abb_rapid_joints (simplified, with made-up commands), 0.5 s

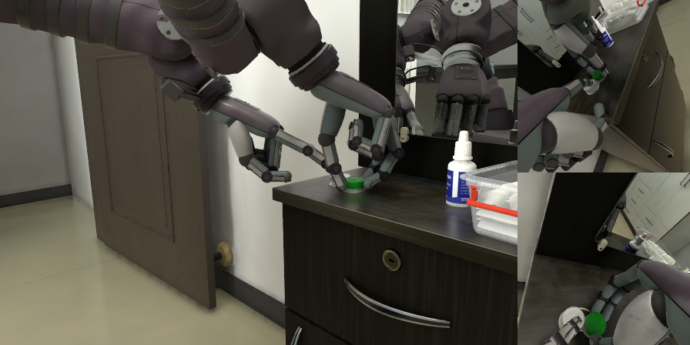R joints 46 37 46 99 -97 57 97, 683 -443 639, 6 1 -100, 62 -78 3, 20, tips 9 23 139, 23 59 140, 7 57 139, -9 35 58, -23 35 52. L joints -36 72 8 48 -5 37 -27, 663 -297 605, 2 -6 -100, -43 90 -6, 0, tips 35 -89 105, 35 -161 107, 5 -32 67, -9 -30 61, -22 -30 56. Torso joints 181. Camera 92 -680 789, 81 54 -21, 55 -84 -4
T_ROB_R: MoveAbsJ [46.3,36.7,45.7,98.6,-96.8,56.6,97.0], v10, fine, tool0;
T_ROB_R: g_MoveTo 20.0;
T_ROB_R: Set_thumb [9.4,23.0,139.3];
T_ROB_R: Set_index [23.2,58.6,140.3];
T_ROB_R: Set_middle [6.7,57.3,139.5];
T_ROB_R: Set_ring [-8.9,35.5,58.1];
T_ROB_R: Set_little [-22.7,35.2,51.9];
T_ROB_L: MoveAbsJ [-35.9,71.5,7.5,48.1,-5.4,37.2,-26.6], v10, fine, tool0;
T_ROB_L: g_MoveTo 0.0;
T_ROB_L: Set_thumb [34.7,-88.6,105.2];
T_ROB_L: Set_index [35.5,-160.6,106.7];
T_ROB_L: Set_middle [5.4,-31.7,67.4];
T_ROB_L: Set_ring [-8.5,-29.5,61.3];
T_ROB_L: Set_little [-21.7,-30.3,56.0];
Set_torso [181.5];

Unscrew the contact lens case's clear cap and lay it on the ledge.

T_ROB_R: MoveAbsJ [48.5,36.1,47.3,99.7,-97.4,52.2,92.0], v20, fine, tool0;
T_ROB_R: g_MoveTo 5.0;
T_ROB_R: Set_thumb [17.7,52.0,130.3];
T_ROB_R: Set_index [20.7,44.4,134.8];
T_ROB_R: Set_middle [6.1,45.7,134.3];
T_ROB_R: Set_ring [-8.9,36.5,57.1];
T_ROB_R: Set_little [-22.7,35.2,51.8];
T_ROB_L: MoveAbsJ [-37.7,77.1,6.4,40.3,-9.0,46.9,-24.4], v80, fine, tool0;
T_ROB_L: Set_thumb [34.8,-88.7,106.0];
T_ROB_L: Set_index [27.7,-91.1,145.7];
T_ROB_L: Set_middle [5.4,-31.8,67.4];
T_ROB_L: Set_ring [-8.5,-30.0,61.6];
T_ROB_L: Set_little [-21.8,-30.3,55.9];
Set_torso [180.3];
